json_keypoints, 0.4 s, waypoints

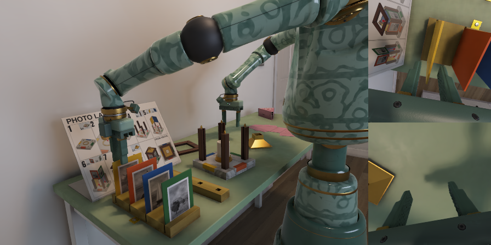R 401 -326 86, 0 1 -100, 97 -23 0, 62. L 574 354 137, 0 -1 -100, -94 34 0, 29. Base. Camera 128 904 394, 39 -89 -23, -92 -39 -5
{"right": {"points": [400.1, -326.8, 205.7, 360.7, -316.1, 85.6, 440.7, -335.4, 85.8]}, "left": {"points": [574.1, 355.5, 256.8, 550.8, 362.8, 136.8, 597.3, 345.9, 136.9]}, "base": [0.0, 0.0, 0.000]}

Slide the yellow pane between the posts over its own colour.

{"right": {"points": [399.8, -327.0, 205.9, 360.4, -316.3, 85.8, 440.4, -335.6, 86.0]}, "left": {"points": [573.6, 355.6, 243.3, 550.7, 362.9, 123.2, 597.2, 346.0, 123.5]}}
